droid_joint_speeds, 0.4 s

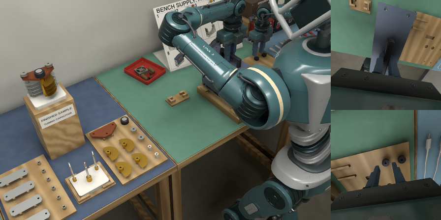R joints 80 51 -91 85 -95 81 -146, 512 -309 46, 0 0 -100, 0 -100 0, 34. L joints 115 15 -101 102 112 -81 83, 385 1 215, 0 0 -100, 0 -100 0, 14. Torso joints 437. Base. Camera -458 839 1001, 63 -40 -67, -57 -82 -4

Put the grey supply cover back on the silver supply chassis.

[0.00, 0.00, 0.00, 0.00, 0.00, 0.00, 0.00, 0.69, -0.02, 0.01, -0.01, 0.02, -0.02, 0.02, 0.01, 1.00, 0.000, 0.000, 0.000, 0.000]
